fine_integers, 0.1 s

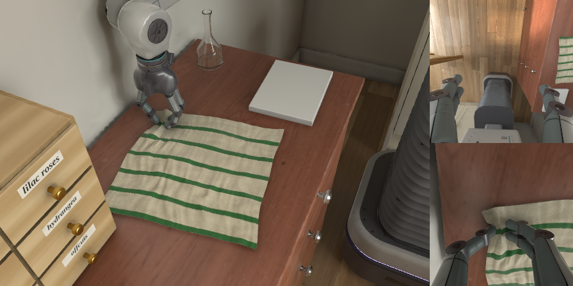R 506 -676 17, 0 0 -100, -20 98 0, 15, tips 0 -18 145, 12 15 146, -12 14 146. L 565 -35 358, 0 0 -100, 0 -100 0, 126, tips 0 75 145, 12 -74 147, -12 -74 147. Camera 1054 -234 634, -61 -35 -71, -45 89 -4
50584,-67646,1670,-3085,31249,-23,1536,0,-1784,14547,1152,1478,14606,-1151,1447,14617,56452,-3468,35803,-31397,-26,41,12610,0,7514,14545,1152,-7404,14656,-1151,-7404,14655

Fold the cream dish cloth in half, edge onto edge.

50426,-67329,1352,-3048,31271,-4,753,0,-1284,14547,1151,1078,14606,-1152,1047,14617,56489,-3507,35802,-31404,-24,25,12610,0,7514,14544,1152,-7404,14656,-1151,-7404,14655
